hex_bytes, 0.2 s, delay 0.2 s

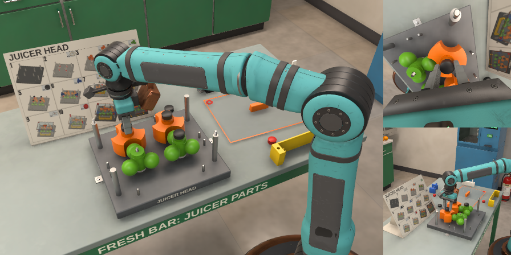R -203 760 825, 0 100 0, -34 0 94, 33. Base. Camera 884, -1 68 73, 100 1 0

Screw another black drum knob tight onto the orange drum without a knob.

8007FA801801801846C13800800800
